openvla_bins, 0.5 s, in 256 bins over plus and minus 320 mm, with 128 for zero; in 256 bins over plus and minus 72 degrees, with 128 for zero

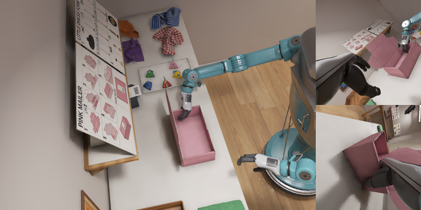R 122 49 1685, -39 60 70, 16 79 -59, 8, tips 16 44 125, 20 67 124, 4 67 124. L 375 251 1279, -44 37 82, 84 48 23, 66, tips 15 -7 125, 21 -87 126, 4 -87 125. Base. Camera 2213, -12 -58 -80

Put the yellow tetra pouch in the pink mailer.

128 128 128 128 128 128 147 127 116 128 128 137 128 128 136 128 128 128 128 128 128 128 176 128 128 128 128 128 128 128 128 128 128 128 128
